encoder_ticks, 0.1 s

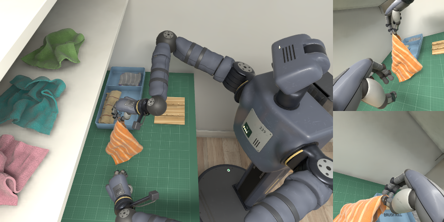R joints 108 48 -111 118 42 -100 114, 569 -290 1048, 31 -22 -92, 64 -67 38, 0, tips 17 42 123, 23 56 125, 7 54 125, -10 43 56, -22 42 51. L joints 96 16 -120 60 0 46 104, 608 -45 966, -17 -42 -89, -25 89 -38, 24, tips 14 -27 124, 24 -66 125, 7 -66 125, -10 -40 66, -22 -40 59. Torso joints 680. Base. Camera 586 344 1840, -21 -59 -78, -94 34 0
3282,2596,789,3392,2531,905,3351,0,17,42,123,23,56,125,7,54,125,-10,43,56,-22,42,51,3140,2232,678,2734,2052,2572,3236,24,14,-27,124,24,-66,125,7,-66,125,-10,-40,66,-22,-40,59,680,0,0,2048

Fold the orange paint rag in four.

3284,2556,786,3366,2539,921,3352,0,16,50,120,22,51,123,6,49,123,-10,43,56,-21,42,51,3147,2270,674,2764,2050,2559,3234,24,15,-28,124,24,-67,125,7,-66,125,-10,-40,66,-21,-40,58,679,-2,0,2024
